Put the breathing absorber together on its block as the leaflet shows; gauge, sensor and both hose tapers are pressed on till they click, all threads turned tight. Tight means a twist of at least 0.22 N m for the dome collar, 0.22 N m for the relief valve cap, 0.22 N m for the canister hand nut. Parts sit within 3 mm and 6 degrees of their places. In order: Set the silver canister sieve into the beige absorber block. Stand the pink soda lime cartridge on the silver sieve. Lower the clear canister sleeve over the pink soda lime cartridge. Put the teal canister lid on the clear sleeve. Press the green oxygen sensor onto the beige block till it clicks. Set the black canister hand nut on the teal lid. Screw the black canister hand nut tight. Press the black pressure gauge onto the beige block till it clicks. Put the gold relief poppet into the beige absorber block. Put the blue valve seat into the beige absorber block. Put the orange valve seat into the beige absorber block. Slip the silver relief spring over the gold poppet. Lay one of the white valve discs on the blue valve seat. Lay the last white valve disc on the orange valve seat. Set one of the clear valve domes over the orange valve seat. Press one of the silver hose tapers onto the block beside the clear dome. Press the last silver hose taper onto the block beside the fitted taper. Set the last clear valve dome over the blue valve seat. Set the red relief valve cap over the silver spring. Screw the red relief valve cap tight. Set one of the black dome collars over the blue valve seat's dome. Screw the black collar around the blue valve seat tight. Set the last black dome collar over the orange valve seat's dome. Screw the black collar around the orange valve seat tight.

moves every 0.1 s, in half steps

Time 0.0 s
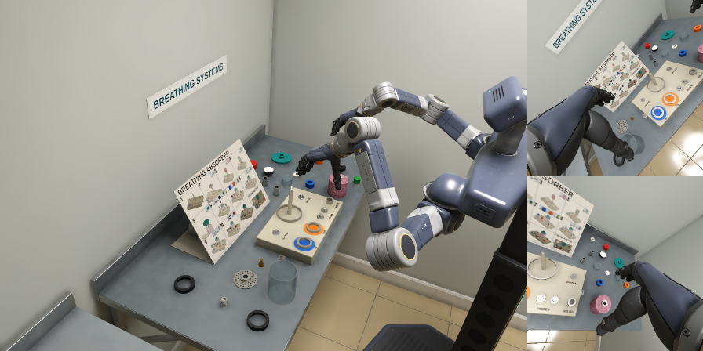C534 R585695602500600500429500570096t515488623i521606624m504606625r487607622l472604602e668672621 L549677509500600500571500429096t515512623i521394624m504394625r487393622l472396602e581674431

R504498501 L504498499
R504494501 L504492499
R504480499e498482499 L504480501e498482501
R502462499e498464499 L504462501e498464501
R502452499e498454499 L504452499e499454502
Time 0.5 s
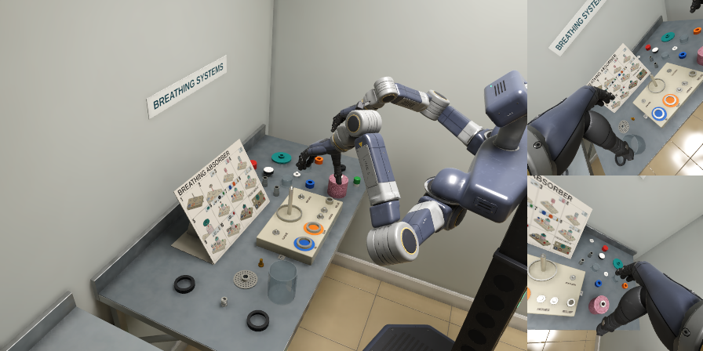C534 R585689602500600500429500570096t515488623i521606624m504606625r487607622l472604602e668668621 L549671510500600500571500429096t515512623i521394624m504394625r487393622l472396602e581670432

R504450499e499456498 L504448499e499452504
R504454501e499460498 L504454501e497458503
R504462501e500464500 L504462501e498464501
R502476501e501470502 L502474501e501472498
hold
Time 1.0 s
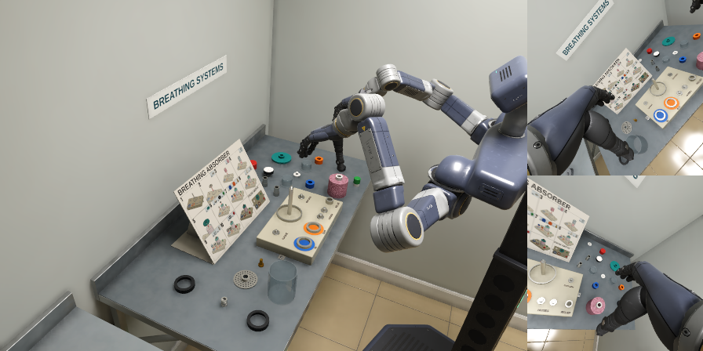C534 R585680602501600500429500570096t515488623i521606624m504606625r487607622l472604602e668657621 L549662510500600500571500429096t515512623i521394624m504394625r487393622l472396602e581659432

R504498499
hold
hold
hold
Le493506504
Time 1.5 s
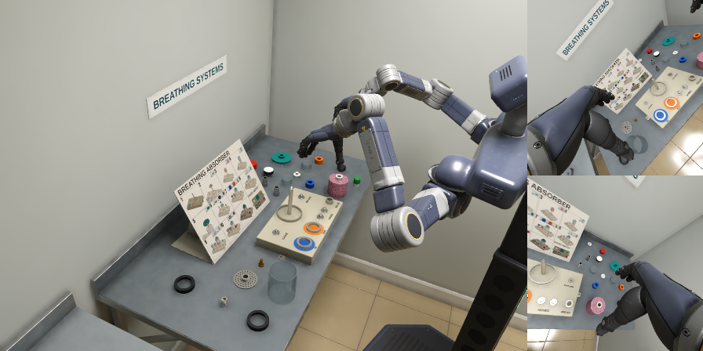C534 R585680602501600500429500570096t515488623i521606624m504606625r487607622l472604602e668656621 L549662510500600500571500429096t515512623i521394624m504394625r487393622l472396602e581659431

Le477522517
Le466534528
Le465538532
Le475526525
hold
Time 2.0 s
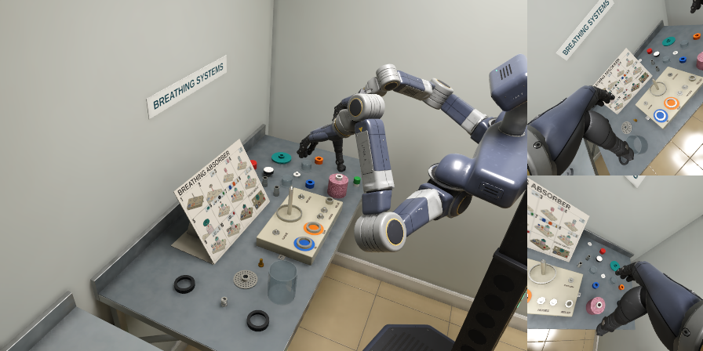C534 R585680602501600500429500570096t515488623i521606624m504606625r487607622l472604602e668656621 L549662510500600500571500429096t515512623i521394624m504394625r487393622l472396602e574666437

hold
hold
hold
hold
B505500505
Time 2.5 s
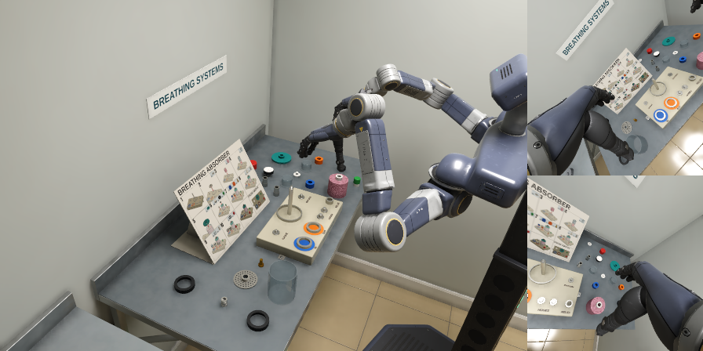C534 R585680602501600500429500570096t515488623i521606624m504606625r487607622l472604602e668656621 L549662509500600500571500429096t515512623i521394624m504394625r487393622l472396602e574667437

B514500514
B525501526
B535502536
B543503544
B548503549
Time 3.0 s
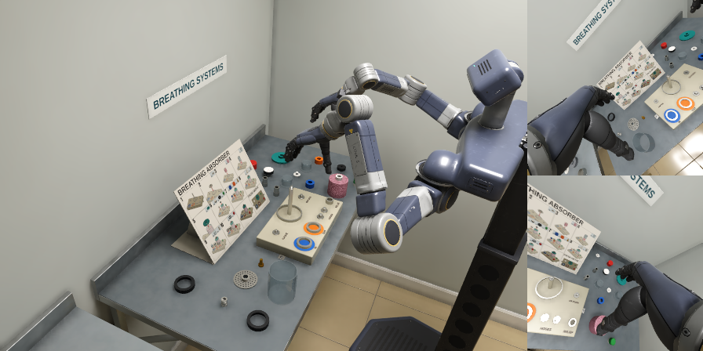C534 R561680600500600500421500561096t515488623i521606624m504606625r487607622l472604602e645656628 L537662504500600500579500439096t515512623i521394624m504394625r487393622l472396602e571666436

B550504551
B549504550
B544503546
B538502540
B529502530
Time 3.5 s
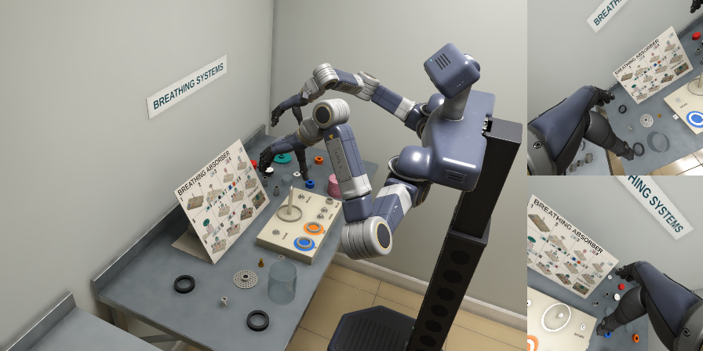C534 R529680593501600500412501548096t515488623i521606624m504606625r487607622l472604602e604656635 L521662495501600500588500452096t515512623i521394624m504394625r487393622l472396602e566667432

B519501519
B507500508
hold
hold
hold
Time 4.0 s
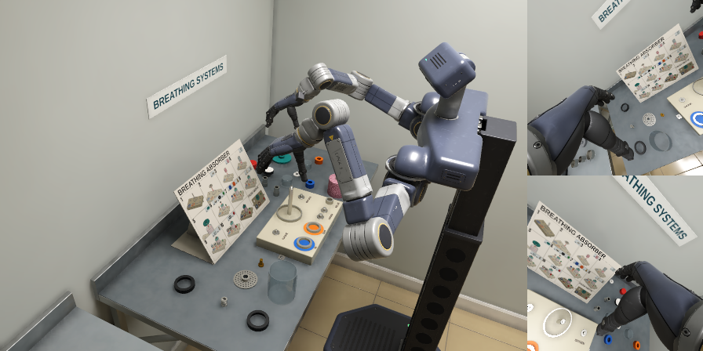C534 R524679591500600500410500544096t515488623i521606624m504606625r487607622l472604602e597656635 L520662492500600500589500455096t515512623i521394624m504394625r487393622l472396602e565666431

hold
hold
hold
hold
hold
